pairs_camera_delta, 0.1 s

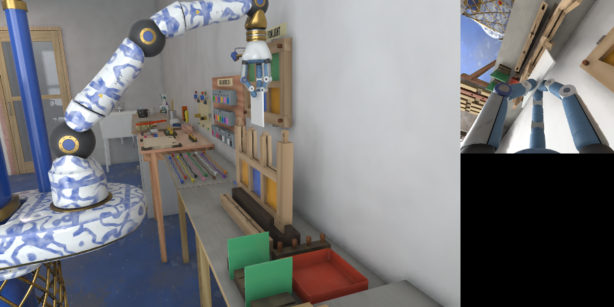R 84 -185 960, 4 98 21, 96 -10 26, 0, tips 0 -10 146, 5 4 145, -5 4 146. Base. Camera 1263, -4 -97 -22

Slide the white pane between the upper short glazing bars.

position x=+0 y=+7 z=+6 rotation rx=+0.4 ry=-0.9 rz=-0.4 grip=+38 thumb thumb_x=+0 thumb_y=+29 thumb_z=-21 index index_x=-32 index_y=-20 index_z=-32 middle middle_x=+33 middle_y=-20 middle_z=-33 | base forward=+0 left=+0 turn_left=+0.0
